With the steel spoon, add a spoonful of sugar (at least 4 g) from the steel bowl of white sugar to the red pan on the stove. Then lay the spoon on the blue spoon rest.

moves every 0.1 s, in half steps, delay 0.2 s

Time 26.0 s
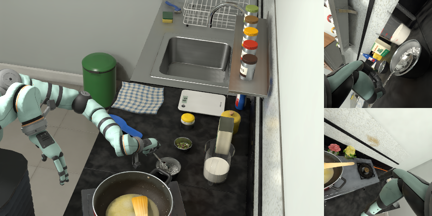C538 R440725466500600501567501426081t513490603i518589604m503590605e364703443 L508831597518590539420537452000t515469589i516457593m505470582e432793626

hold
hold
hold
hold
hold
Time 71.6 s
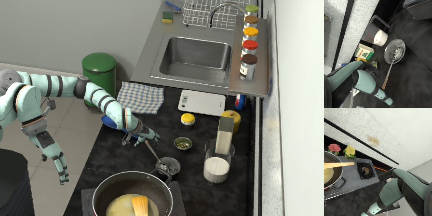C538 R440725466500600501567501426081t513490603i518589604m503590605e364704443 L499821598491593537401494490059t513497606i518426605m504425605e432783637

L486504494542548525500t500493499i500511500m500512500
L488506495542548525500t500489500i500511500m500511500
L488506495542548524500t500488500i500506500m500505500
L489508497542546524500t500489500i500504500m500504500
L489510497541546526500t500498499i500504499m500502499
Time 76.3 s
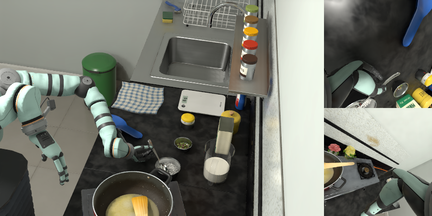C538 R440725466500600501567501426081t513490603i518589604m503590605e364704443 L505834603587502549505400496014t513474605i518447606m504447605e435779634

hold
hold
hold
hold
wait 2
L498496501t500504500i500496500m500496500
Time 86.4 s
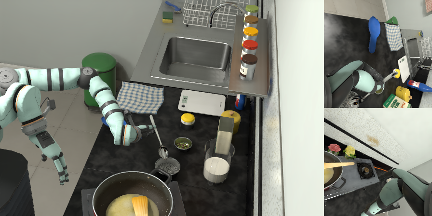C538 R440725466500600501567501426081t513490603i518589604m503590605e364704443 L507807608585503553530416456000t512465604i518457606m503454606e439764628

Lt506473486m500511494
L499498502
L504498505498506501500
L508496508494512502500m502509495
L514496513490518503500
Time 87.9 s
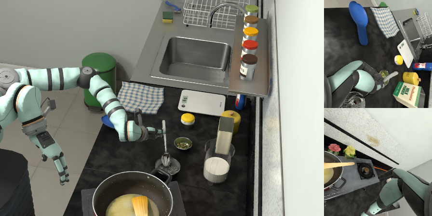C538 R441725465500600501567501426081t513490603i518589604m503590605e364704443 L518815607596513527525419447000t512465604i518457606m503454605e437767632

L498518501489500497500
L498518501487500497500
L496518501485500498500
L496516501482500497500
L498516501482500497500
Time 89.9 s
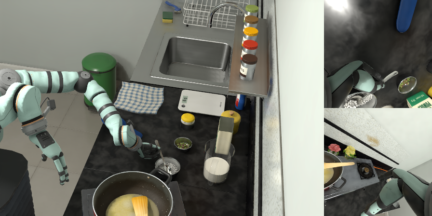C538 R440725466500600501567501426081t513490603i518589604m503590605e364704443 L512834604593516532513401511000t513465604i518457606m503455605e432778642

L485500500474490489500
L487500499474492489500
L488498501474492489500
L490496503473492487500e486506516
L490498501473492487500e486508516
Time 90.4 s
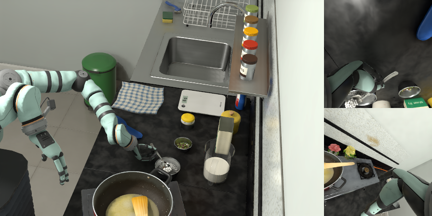C538 R440725466500600501567501426081t513490603i518589604m503590605e364704443 L509835604591515538501407536000t513465604i518457606m503455605e428781647

L490496501473494487500e486512516
L492494500475494486500
L495492497477494486500
L495492497480496487500
L495492497483498490500
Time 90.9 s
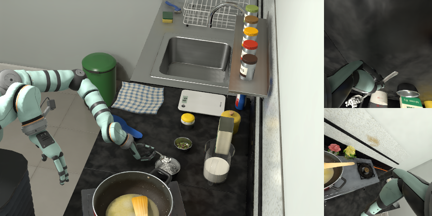C538 R440725466500600501567501426081t513490603i518589604m503590605e364704443 L507835604590513541486419557000t513465604i518457606m503455605e423784652

L496492499488498493500
L498494501492498494500
Lt506473486i497521489
hold
hold
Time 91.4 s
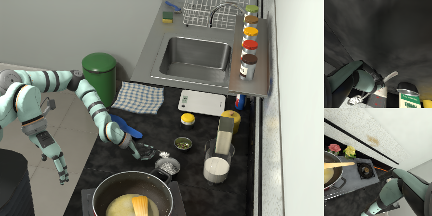C538 R440725466500600501567501426081t513490603i518589604m503590605e364704443 L507834604590512541481426565000t513465604i518457606m503455605e421786654

hold
hold
L498494499
L496486501502502501500
L494478502
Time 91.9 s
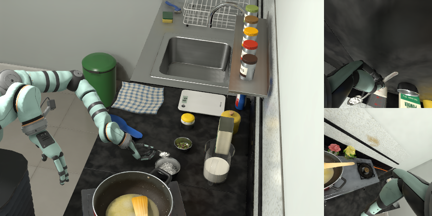C538 R440725466500600501567501426081t513490603i518589604m503590605e364704443 L507834604590512541481426565000t513466604i518457606m503455605e421786654

L494470500505504503500
L494460502507506502500
L494448500507506504500
L491440498508508506500
L491434496510510506500
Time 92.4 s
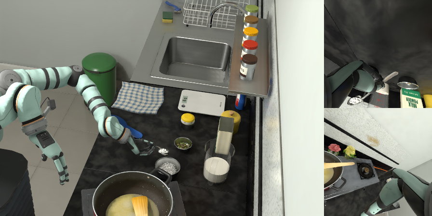C538 R440725466500600501567501426081t513490603i518589604m503590605e364704443 L506825604592513538486422561000t512466604i518457606m503455605e422779656

L490428493512512505500
L489424489512514505500
L489422484512516505500
L490420478512518505500
L490422472512520505500
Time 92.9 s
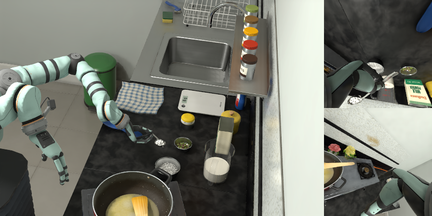C538 R440725466499600501567501426081t513490603i518589604m503590605e364704443 L503806601595514527497415553000t512466604i518457606m503455605e422765659

L490426463511524503500
L489430453511526501500
L488440443509526502500
L490452434507526502500
L494462427506528500500e524480466
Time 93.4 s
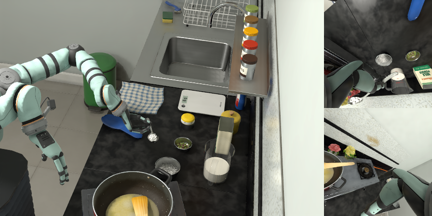C538 R440725466500600501567501426081t513490603i518589604m503590605e365704443 L501787589599515506511410543000t512466604i518457606m503455605e424755656

L495472423504528501500e527486461
L495482423502526501500e528498459
L495492423500526500500e528510459
L497496424500526500500
L497496424500524500500
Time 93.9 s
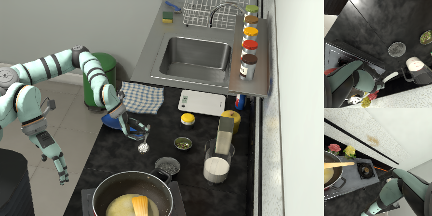C538 R440725466500600501567501426081t513490603i518589604m503590605e364704443 L500782567597516481522409535000t512466604i518457606m503455605e431753646

L495496424500524500500
L493498425502524499500
L494498427504522499500
L495498431505520496500
L493494438514516492500
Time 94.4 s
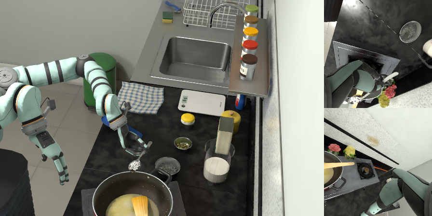C538 R440725466500600501567501426081t513490603i518589604m503590605e364704443 L499782545590517460529408527000t512466604i518457606m503455605e437755632

L489486447525512487500
L489478461532508483500
L489472474538504481500
L488470480540500478500
L487470485542500478500
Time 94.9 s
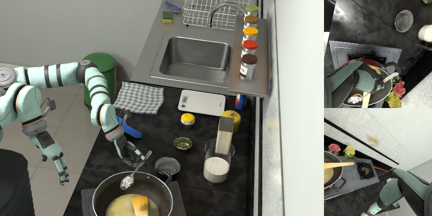C538 R440725465500600501567501426081t513490603i518589604m503590605e364704443 L497778531588517455519402500000t512466604i518457606m503455605e440749617

L487470483542500478500
L485470477543500475500
L482470472543498475500
L479470469543498475500
L478472467545500475500
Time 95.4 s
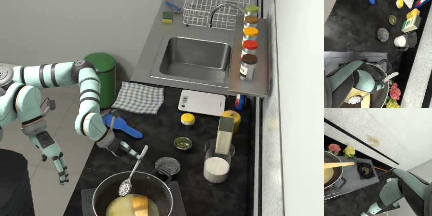C538 R440725465499600501567501426081t513490603i518589604m503590605e364704443 L494771525591514461497408460000t512466604i518457606m503455605e439739600

L478476465545500475500
L478478467540498478500
L479480471536498480500
L483484476529500484500
L487486483521500488500
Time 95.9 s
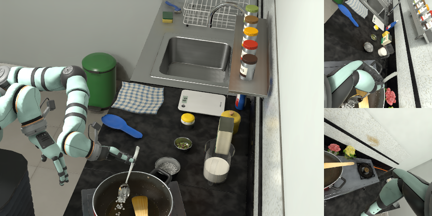C538 R440725465500600501567501426081t513490603i518589604m503590605e364704443 L489765515594508466479435427000t512466604i518457606m503455605e433734581

L492492492
L494496500501500498500t506473486m501511493
hold
L499496504500500500500
hold
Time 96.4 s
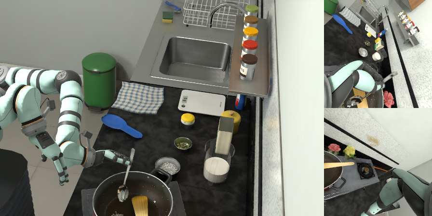C538 R440725465500600501567501426081t513490603i518589604m503590605e365704443 L487763512594505467475444421000t512466604i518457606m501456604e431734577

hold
hold
hold
hold
L496498507
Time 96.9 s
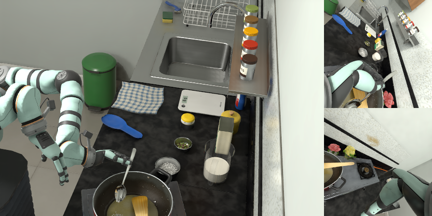C538 R440725465500600501567501426081t513490603i518589604m503590605e364704443 L487763512594506467476444421000t513466604i518457606m501456604e431734577

hold
hold
hold
L489490499516504489500
L482482497531508479500
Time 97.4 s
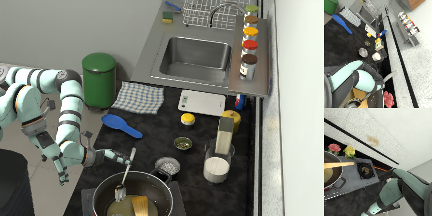C538 R440725465500600501567501426081t513490603i518589604m503590605e364704443 L487764513594506467476444421000t513466604i518457606m501456604e431734577

L482482497533510476500
L485486498528508480500
L490490501517504487500t504473486i498521488m503509495
L495492505503500497500
L503482518490494503500
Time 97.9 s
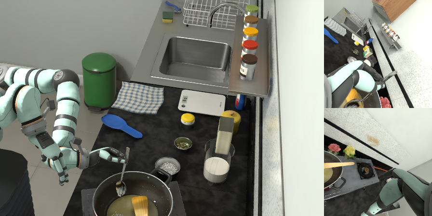C538 R440725465500600501567501426081t513490603i518589604m503590605e364704443 L483760511592498461462471412000t513466604i518457606m502456604e429732575

L510470535480486503500
L519470553464480506500
L528478569450474506500
L530490579440470502500e509486541
L532500583435466499500e512494542
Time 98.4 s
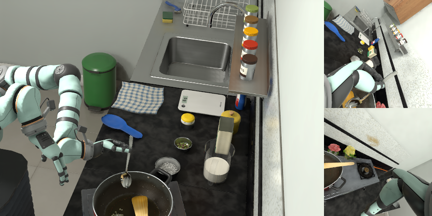C538 R440725465500600501567501426081t513490603i518589604m503590605e365704443 L488755522597494476476447419000t512466604i517457605m503455604e430729582

L529508581437464497500
L527516582439462496500
L523522581438460495500
L518526580438458493500
L516530579442456492500
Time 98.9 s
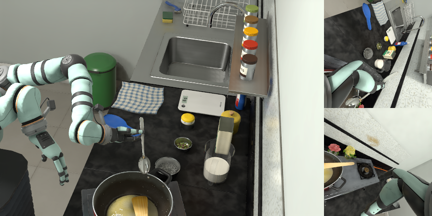C538 R440725465500600501567501426081t513490603i518589604m503590605e364704443 L497758546598488517496409460000t512466604i517457605m503455605e434728595

L512534578443454491500
L508536574445454490500
L508538573447454488500
L504540572447450488500
L501544570449448487500
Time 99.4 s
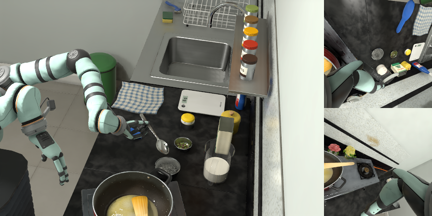C538 R440725465500600501568501426081t513490603i518589604m503590605e364704443 L500769568580500560492401511000t511466604i517458605m503455605e436731607

L498544567451448487500
L495544564453446486500
L495544562454444484500
L492546560456442483500
L489544557458442485500t507473486i498520489
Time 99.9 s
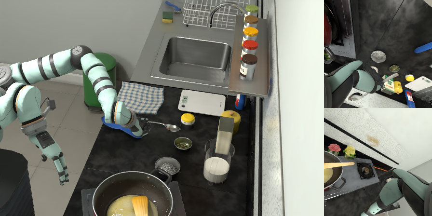C538 R440725465500600501567501426081t513490603i518589604m503590605e364704443 L499784587542528586464418544000t511466604i517458605m503454605e436734619

L489544555460442484500
L490542555462442484500
L490542553462440484500
L487542551464438481500e490508532
L486542552465436481500
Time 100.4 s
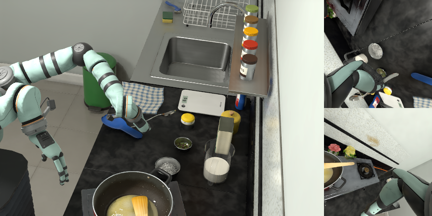C538 R440725466500600501567501426081t513490603i518589604m503590605e364704443 L495798602499558581428443540000t512466604i518458605m503454605e434738631

L487540549468436482500
L487540549470436483500
L487538549472434483500
L487534549472434481500
L487532549474434480500
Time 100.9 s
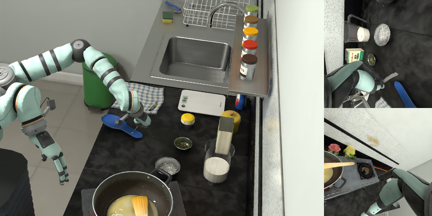C538 R440725466500600501567501426081t513490603i518589604m503590605e364703443 L491811615469581549406465499000t512466604i518458605m503454605e431740641

L487532549478434481500
L486532552479434483500
L486530552478432481500
L486528554482432480500
L484524554484434482500
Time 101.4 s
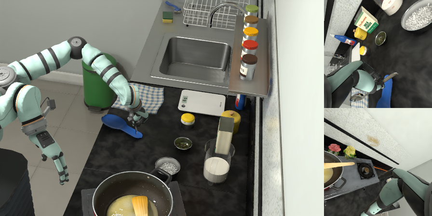C538 R440725466500600501567501426081t513490603i518589604m503590605e364703443 L488821628467594506419475447000t512466604i518458605m503454605e425743651

L484522552485438483500
Re504502501 L486518547487444485500e486502516
L487514537493456490500
L491508526496468493500
L494502514496482495500
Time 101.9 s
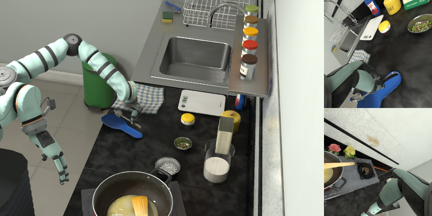C538 R440725466500600501567501426081t513490603i518589604m503590605e364704443 L485828641485597480455475414000t512466604i518458605m503454605e420744658

hold
hold
hold
hold
hold
